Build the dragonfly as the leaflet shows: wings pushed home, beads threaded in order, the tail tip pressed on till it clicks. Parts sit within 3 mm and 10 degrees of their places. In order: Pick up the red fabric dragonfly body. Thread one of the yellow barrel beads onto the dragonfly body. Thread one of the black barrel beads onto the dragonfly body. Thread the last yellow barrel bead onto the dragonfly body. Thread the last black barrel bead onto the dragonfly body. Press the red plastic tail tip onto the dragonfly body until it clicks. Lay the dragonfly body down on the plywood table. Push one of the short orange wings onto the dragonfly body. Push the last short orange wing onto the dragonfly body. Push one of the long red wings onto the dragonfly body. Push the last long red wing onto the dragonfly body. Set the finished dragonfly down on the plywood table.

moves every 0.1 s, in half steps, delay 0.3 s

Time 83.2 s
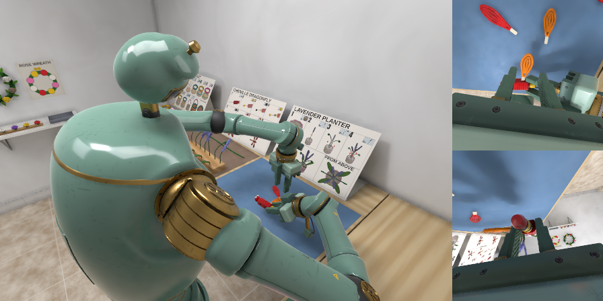C530 R536652408447559561425500434026e551610306 L548637417500600502547501412037e488588461

B515501432
B514501436
R498498501 B512500444
B509500455
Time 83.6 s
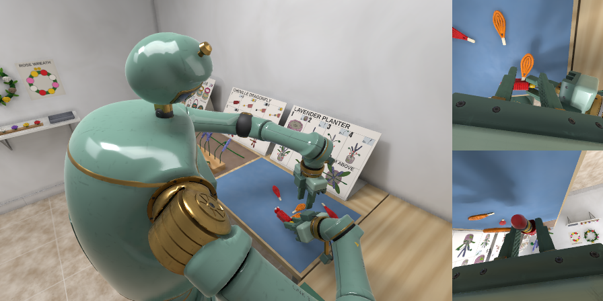C530 R549652390461559571413500451026e543610288 L563637396501600502527502404037e513588452

B507501467
B504501481
hold
hold
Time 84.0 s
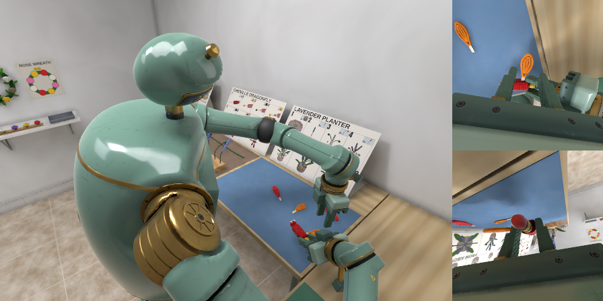C530 R557652374473559576406500466026e533610273 L571637378501600502512502401037e532588441

hold
hold
L499508523500492500516
L495518547500484500500
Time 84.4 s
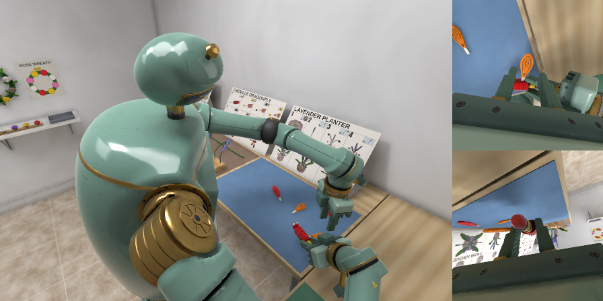C530 R557652373474559577405500468026e531610271 L571636376501600502510502400037e535588439

L495528568498478501500
L494534580498474501500
L495536586500472500500
L494536589500470500500
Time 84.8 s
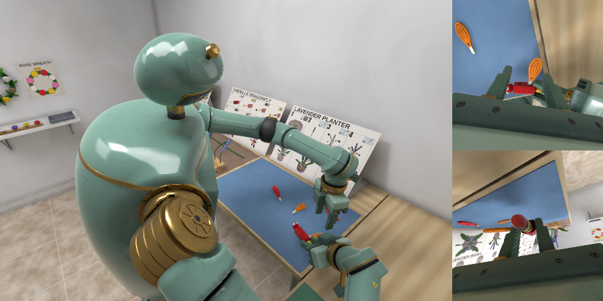C530 R557652373474559577405500468026e531610271 L571639383501600501518501402053e534589443

L493536591500470500500e462524565
L495538590500470500500
L494536584498472501500
L494532575500476500500
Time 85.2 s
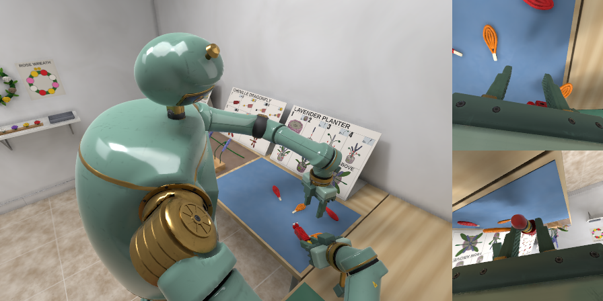C530 R557652373474559577405500468026e531610271 L570647400501600501536500407053e528593459

L496524561500480500500
L497518547500484500500
L498510526
L497502508500498500500
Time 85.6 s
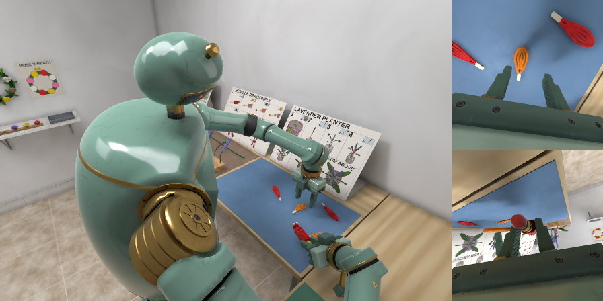C530 R557652373474559576405500468026e531610271 L570655421500600500557500418053e519597472

hold
hold
L505520497500500500488
L510540497
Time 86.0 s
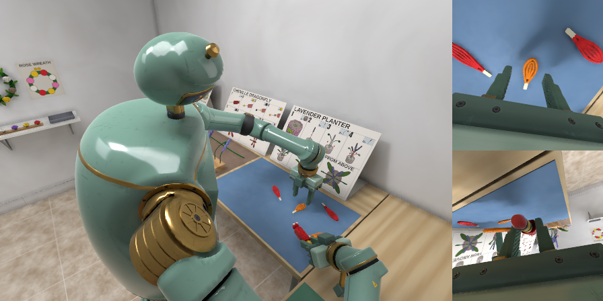C530 R557652373474559577405500468026e531610271 L569657426500600500561500421053e516598475

L507542496
L504532498502502499500
L500516500
L498504501500500500500
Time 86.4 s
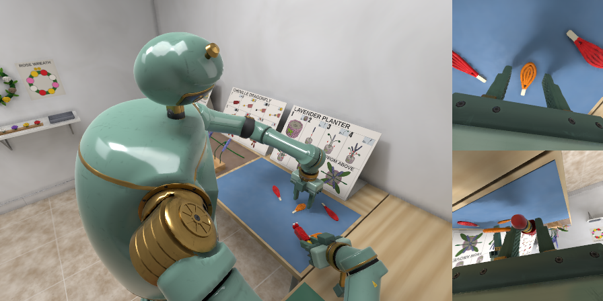C530 R557652373474559576405500468026e531610271 L571663425500600500562500421053e516600474

hold
hold
L499502498500500500460
hold
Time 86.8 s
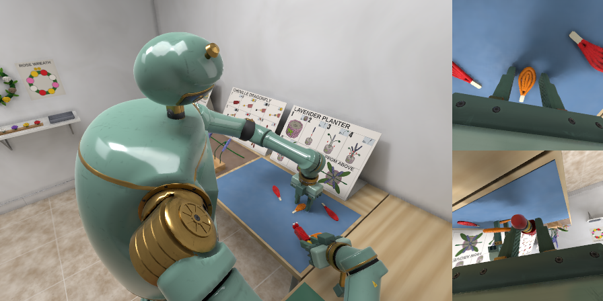C530 R557652373474559576405500468026e531610271 L571666425500600500561500421041e516602472

hold
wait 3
L496474497500506500500
L493448490500516500500
L486444478500534500500
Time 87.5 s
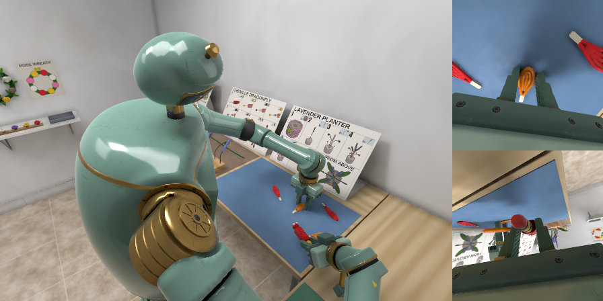C530 R557652373474559576405500468026e531610271 L571666425500600500561500421028e516603472

L480454465501552502500
L476462458501562502500
L474466459501564502500
L474468459500564500500e511498487
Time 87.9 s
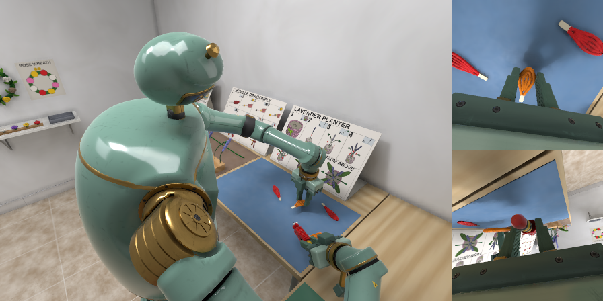C530 R557652373474559577405500468026e531610271 L569658422501600500549500413028e517599474

L476468458500564500500e512500485
L476470458501564502500e515496481
L474472459501562502500
L474474459501562502500
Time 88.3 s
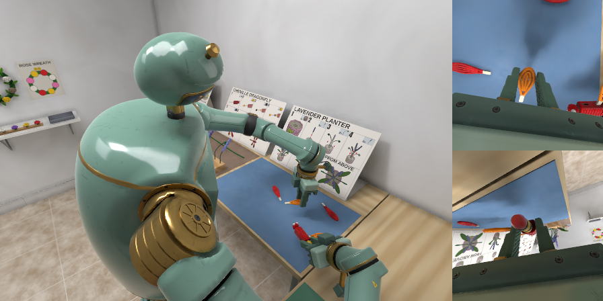C530 R557652373474559577405500468026e531610271 L564650413501600501502501400028e520597471

L473478458501564502500
L473480458500566500500
L475482457500566500500e512508471
L473486453501570502500e512512467
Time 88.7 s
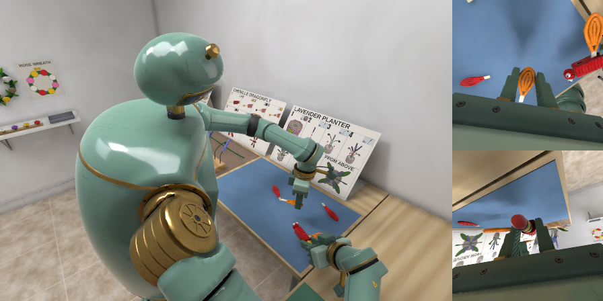C530 R557652373474559576405500468026e531610271 L558644404501600501454501411028e523596467

L470490450501574502500e513512464
L470494450501576502500e510514463
L470498450500576500500e507518461
L470502450500576500500e505524457
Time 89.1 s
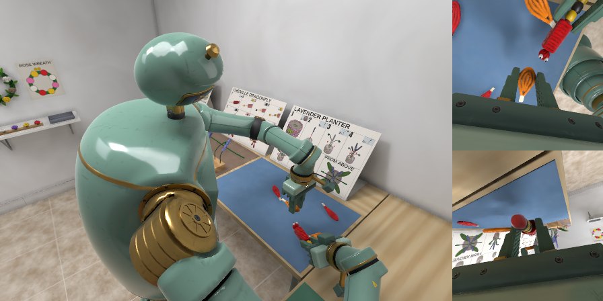C530 R557652373474559576405500468026e531610271 L552640395501600501416502446028e526597461

L470506450501576502500e504528455
L470510450501576502500e500528453
L470512450500576500500e496530453
L468512451500576500500e497524454
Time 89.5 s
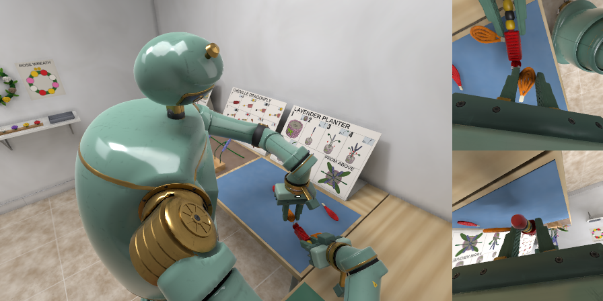C530 R557652373474559576405500468026e531610271 L546640384501600502400501503028e528601452

L471514452500574500500e500514457
L481522458500562500500e491522462
L491532469500546500500e480538465
L505534484500524500500
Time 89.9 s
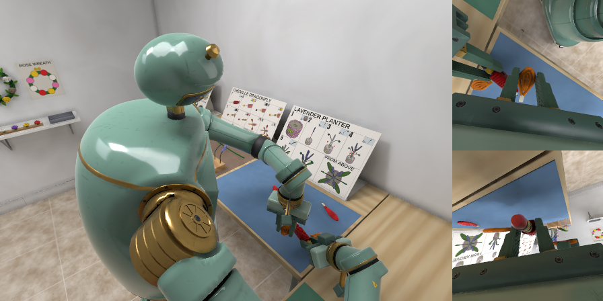C530 R557652373474559576405500468026e531610271 L539643373501600502419500559028e528606441

L515530499
L511518503
hold
hold
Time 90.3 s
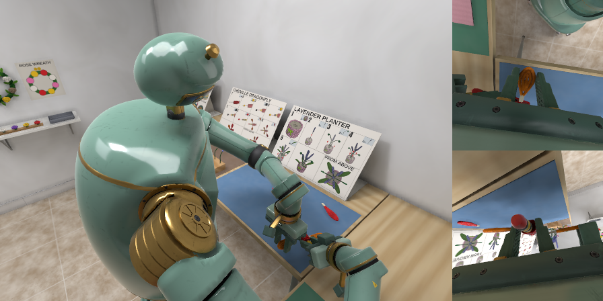C530 R557652373474559576405500468026e531610271 L537649366502600502445499583028e524613434

hold
L502500499
L505500497
L507502496500502500500
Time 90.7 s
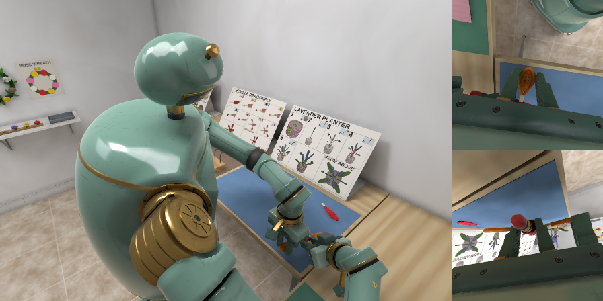C530 R557652373474559576405500468026e531610271 L539651366502600502445500583028e523615434

L505502497
hold
hold
L500500500
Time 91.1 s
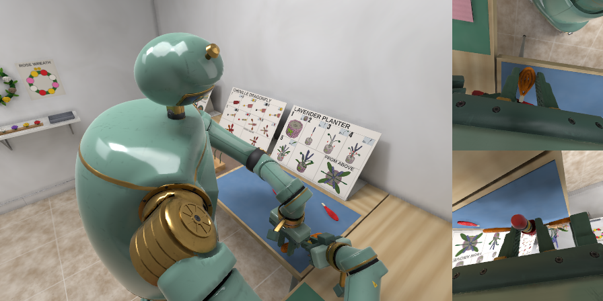C530 R557652373474559576405500468026e531610271 L540652365502600502445499584028e523615433

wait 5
L501500502
L502500504
L502498504
L504498503
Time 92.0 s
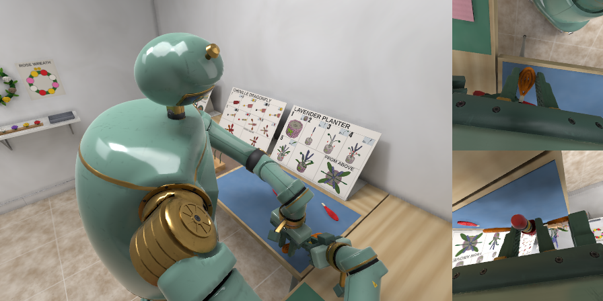C530 R557652373474559576405500468026e531610271 L540652365502600502445499584028e523615433

L504500503
hold
hold
L500498500
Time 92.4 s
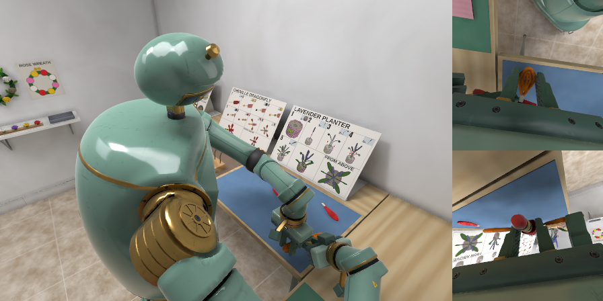C530 R557652373474559577405500468026e531610271 L541652366502600502445499584028e523615433

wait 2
L501498502
L504498503
L505500504
L505500504
L505498504
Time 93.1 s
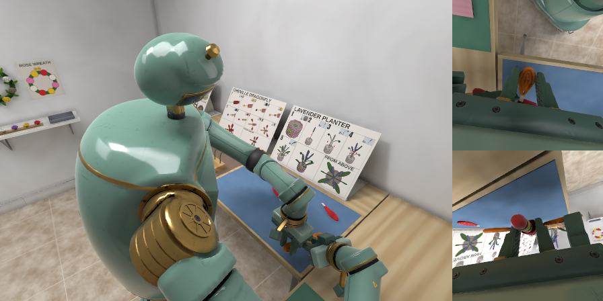C530 R557652373474559577405500468026e531610271 L542652366502600502445500584028e523615433

L504498503
hold
hold
L500498500500500500510
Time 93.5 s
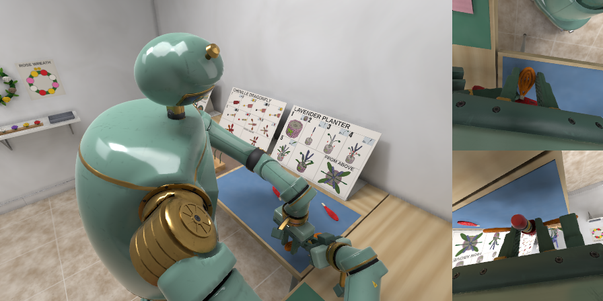C530 R557652373474559577405500468026e531610271 L543652367502600502445500584028e523615434

L500498500500500500509
hold
L498500501
L498496501
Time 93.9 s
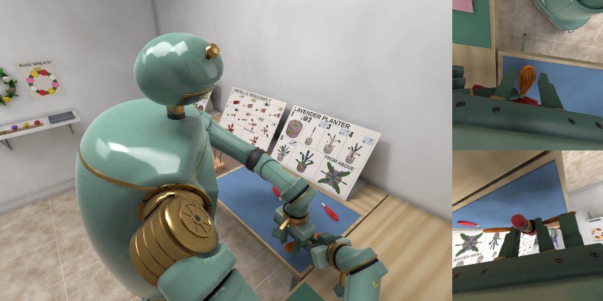C530 R557652373474559577405500468026e531610271 L543652367502600502445499584038e523615434

L498472501
L495446503500498500516e526460507
L480440517500496500500
L462444536500494500500
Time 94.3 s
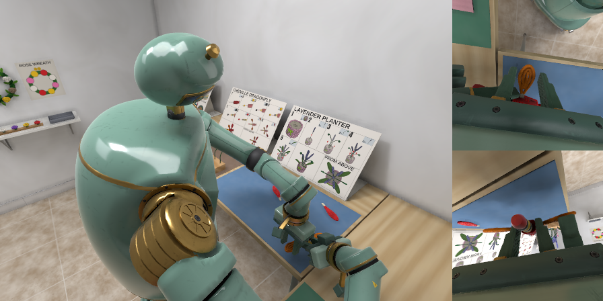C530 R557652373474559576405500468026e531610271 L543651367501600502445499584037e523615434

L450452555500490500500
L446456569501486502500
L460458579499476503500e497454581
L481460584499468503500e486456586
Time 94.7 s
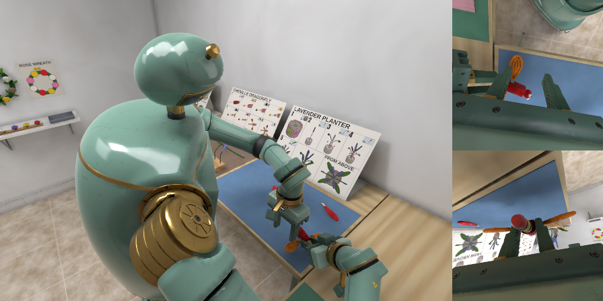C530 R557652373474559577405500468026e531610271 L537638373503600501442500582053e529605440

L503462589501460502500e480454587
L526466588501454502500e473458582
L549484576499452503500e469478566
L569506563501452502500e473498543
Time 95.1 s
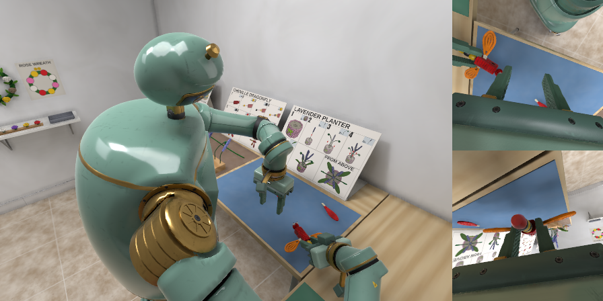C530 R557652373474559577405500468026e531610271 L531629390502600501427501568053e528594458

L579524547501454502500e482514518
L586534534500458500500e491524500
L585542525500464500500e498530488
L585546521501466497500e503534476
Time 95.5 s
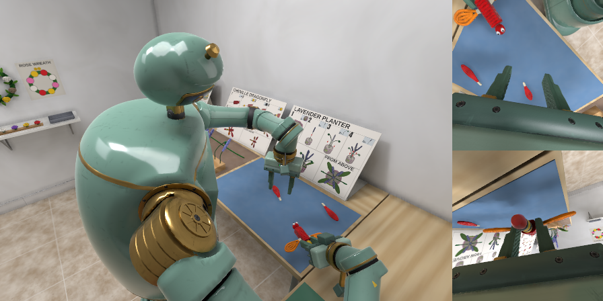C530 R557652373474559576405500468026e531610271 L543628406500600501407500538053e522589472

L585548516501468497500e506534468
L585550512501468497500e510532459
L584552510501470497500
L585552508501470497500
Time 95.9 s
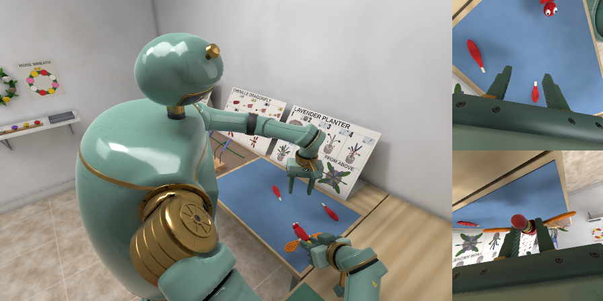C530 R557652373474559576405500468026e531610271 L560636411499600501401499513053e521595470

L584554506500472496500
L581552505500474496500
L567544503501478497500
L551532503501484497500
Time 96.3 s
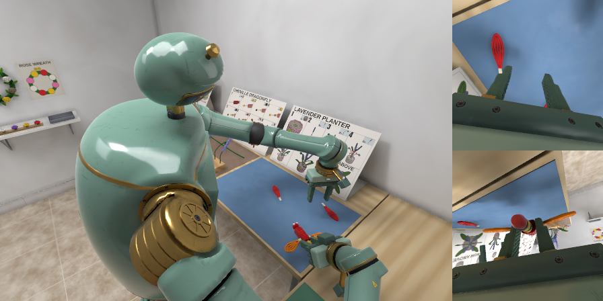C530 R557652373474559576405500468026e531610271 L581648413498600500401499487053e525601460

L528516501500490496500
L509504500
hold
L499500498
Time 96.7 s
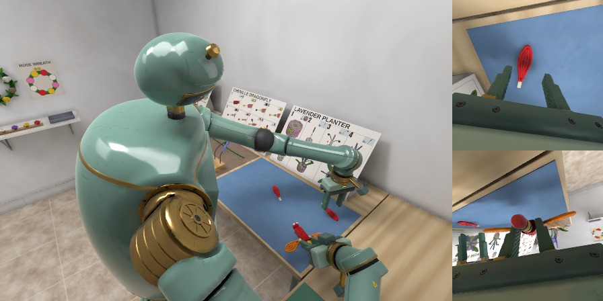C530 R557652373474559576405500468026e531610271 L594657414498600500404498473053e529601446

hold
hold
L500498500
L502498499
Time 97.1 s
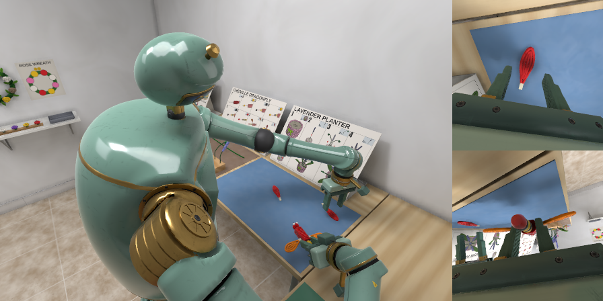C530 R557652373474559576405500468026e531610271 L595658414500600500404500471053e529601445

hold
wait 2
L501520497500502500488
L504540495
L504540495
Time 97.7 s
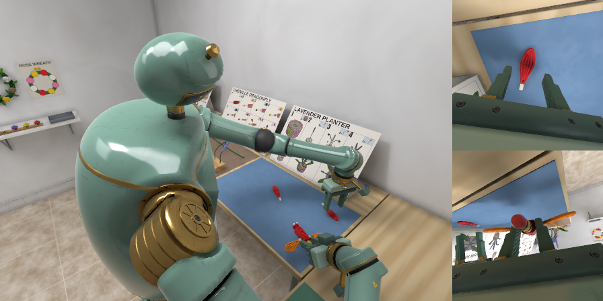C530 R557652373474559577405500468026e531610271 L596657414500600500404500471053e530601445

L502528499
L500516500
hold
hold
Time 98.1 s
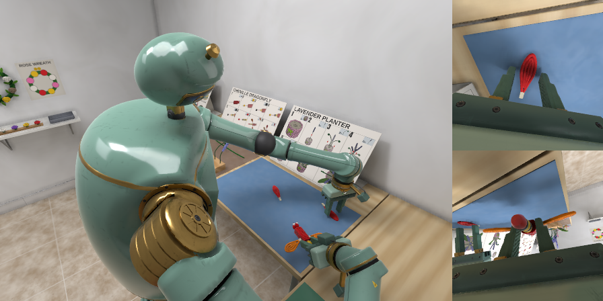C530 R557652373474559576405500468026e531610271 L596663413499600500404499472041e530602441

hold
hold
L499500498500500500460
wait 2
L498500501
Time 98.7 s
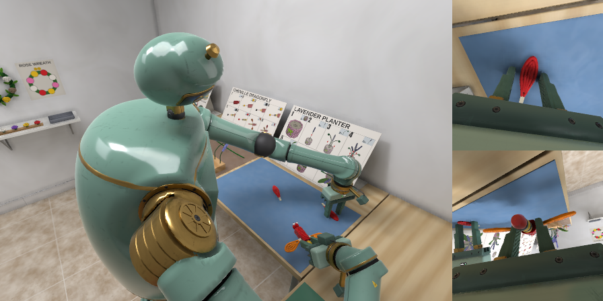C530 R557652373474559576405500468026e531610271 L596666413500600500404500472041e529603440

hold
hold
L495474498500504500500
L487450493500510500500
L468440483500524500500
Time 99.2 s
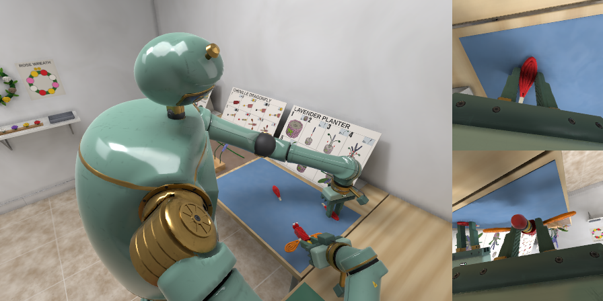C530 R557652373474559577405500468026e531610271 L597666413500600500404500472026e529603440

L447442471501538502500
L433446463501550502500
L427448459500558504500
L423450457500560504500
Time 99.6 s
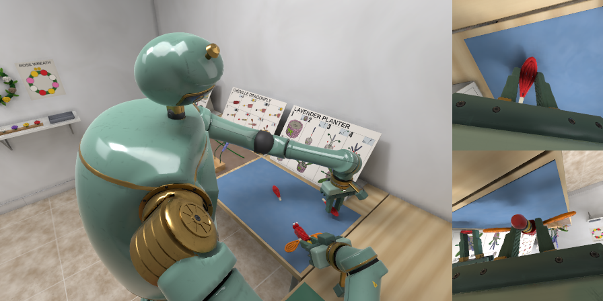C530 R557652373474559577405500468026e531610271 L594659412501600500403501478026e528603446

L421454456502560504500
L420462454502562504500
L417472453502564504500
L414482452501566502500
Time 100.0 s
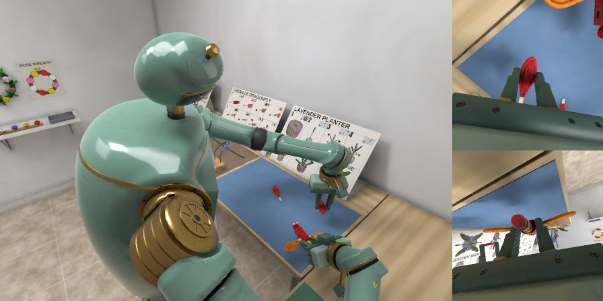C530 R557652373474559577405500468026e531610271 L578646403501600501403501523026e526603453

L413492450499568503500
L411504450500568504500e496520479
L413512450502566504500e494528471
L417516453501564502500
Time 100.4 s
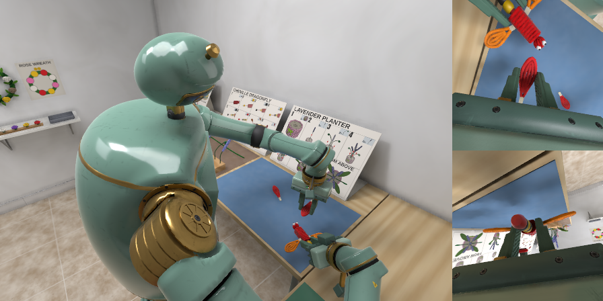C530 R557652373474559577405500468026e531610271 L559640393501600502424500565026e526601455

L427518459500556500500e498520474
L448528469500542500500e497518481
L469536480501528502500
L494534492499514503500
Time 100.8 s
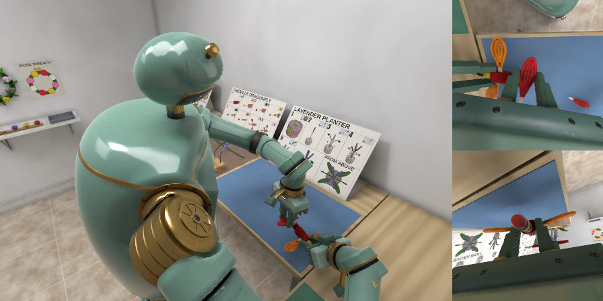C530 R557652373474559577405500468026e531610271 L543642383501600503460498592026e525607450

L509528500
L508516503
L503504501
hold
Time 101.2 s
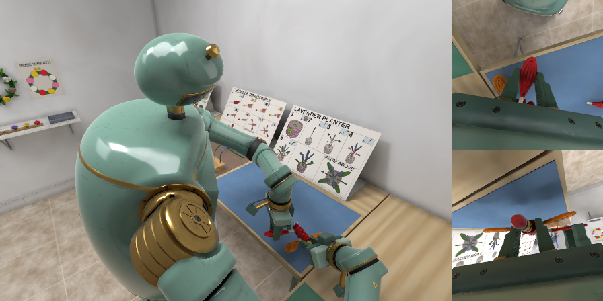C530 R557652373474559577405500468026e531610271 L534650378501600503489497599026e523612446

hold
hold
L500500500501502497500
L502500499502504495500
L502500499
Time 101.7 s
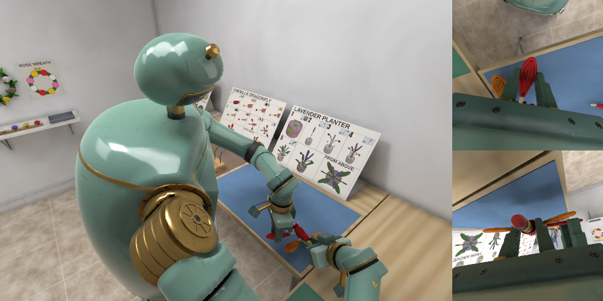C530 R557652373474559576405500468026e531610271 L535652378501600502489498599026e522614446

L503500501
L503500501
L503498501
L504498500
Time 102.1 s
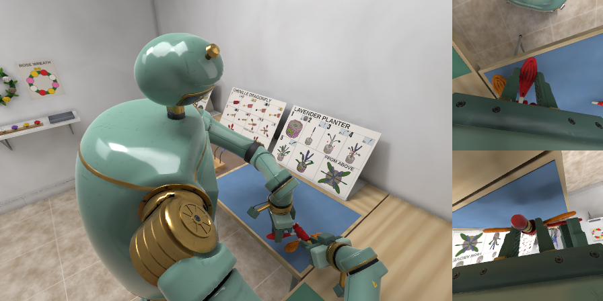C530 R557652373474559576405500468026e531610271 L535652378503600503490497599026e522614446

hold
L503500501499500498500
hold
L500498500
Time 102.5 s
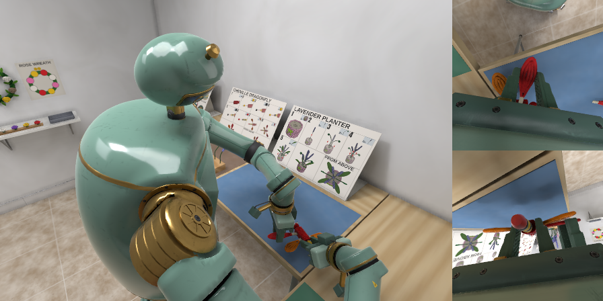C530 R557652373474559577405500468026e531610271 L536652378503600503490497599026e522614446

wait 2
L503498501
hold
L505500502
L507500501
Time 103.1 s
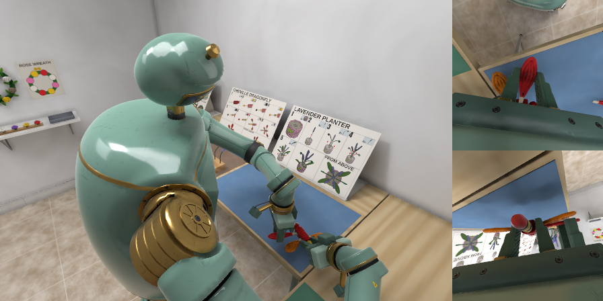C530 R557652373474559577405500468026e531610271 L536652378503600503490498599026e522614446

L507498501
L506498499
hold
hold
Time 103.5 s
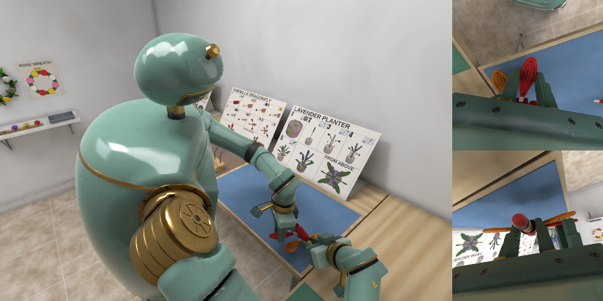C530 R557652373474559577405500468026e531610271 L538652378503600503490498599026e522614446

hold
L500498500500500500510
L500498500500500500509
hold
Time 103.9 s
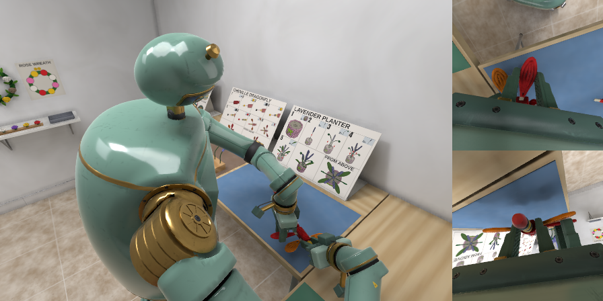C530 R557652372474559577405500468026e531610271 L538652378503600503490498599026e522614446

hold
L498488501
L498470501
L497458499
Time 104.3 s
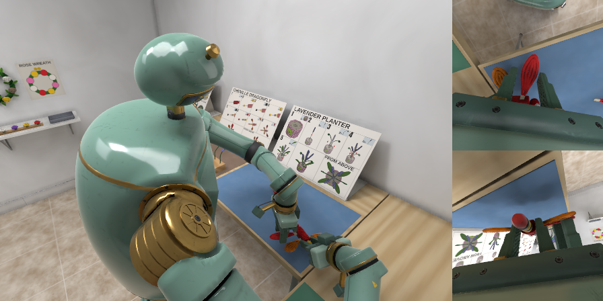C530 R557652373474559577405500468026e531610271 L538652378503600503490497599035e522614446

L499452498e522462500
L499464503500492500518
L499488512501478502500
L503506523502462504500
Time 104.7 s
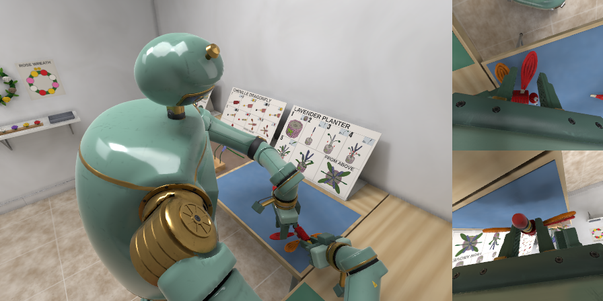C530 R557652373474559576405500468026e531610271 L538646378503600503490498599035e525609446

L504512534500446504500
L505512540500434504500e493492538
L505510540503432505500e492492536
L505510540503434505500
